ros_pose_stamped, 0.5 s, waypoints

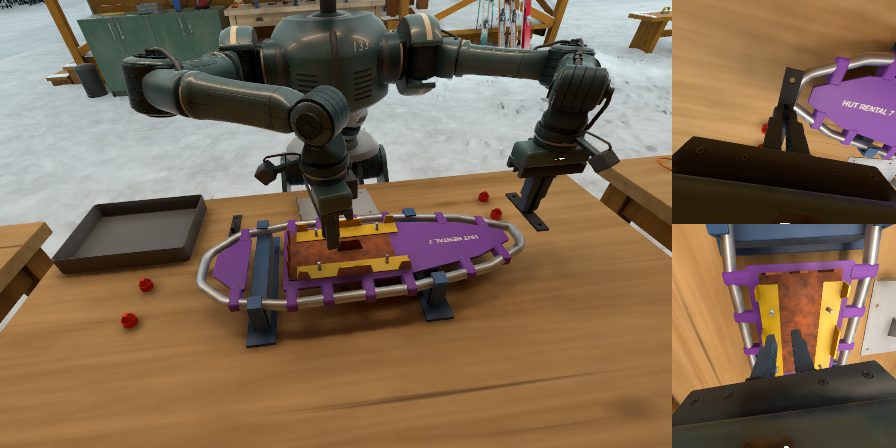R 507 -53 135, -1 1 -100, -98 -19 1, 21. L 458 328 124, -1 0 -100, 0 -100 0, 7. Base. Camera 917 -69 501, -77 5 -64, 10 99 -4
right_pose: {position: {x: 0.5069, y: -0.0531, z: 0.1351}, orientation: {x: 0.770, y: -0.638, z: -0.007, w: 0.001}}
right_gripper: {position: 0.0208}
left_pose: {position: {x: 0.4577, y: 0.3276, z: 0.1240}, orientation: {x: 1.000, y: -0.002, z: -0.003, w: 0.001}}
left_gripper: {position: 0.0068}
base: {forward: 0.0000, left: 0.0000, turn_left: 0.000}

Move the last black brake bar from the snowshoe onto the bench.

right_pose: {position: {x: 0.5427, y: -0.0174, z: 0.1183}, orientation: {x: 0.711, y: -0.703, z: -0.004, w: -0.003}}
left_pose: {position: {x: 0.4546, y: 0.3728, z: 0.0387}, orientation: {x: 1.000, y: -0.002, z: -0.002, w: 0.000}}
left_gripper: {position: 0.0000}
base: {forward: -0.0001, left: 0.0000, turn_left: 0.000}
